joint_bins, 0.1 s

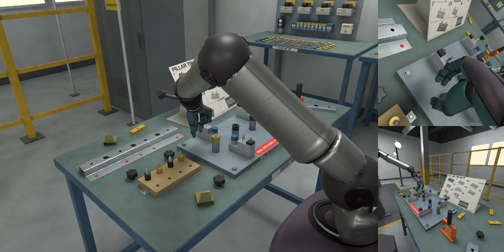R joints -30 48 -51 88 4 37 59, 621 -119 90, 0 -1 -100, 43 -90 1, 30, tips 15 24 124, 24 69 125, 7 70 126, -10 41 63, -22 40 57. Torso joints 685. Base. Camera -62 555 591, 65 -61 -45, -70 -72 -4

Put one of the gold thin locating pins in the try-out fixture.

124 125 132 133 126 119 122 82 128 128 128 128 128 128 128 128 128 128 128 129 128 129 128 128 128 128 128
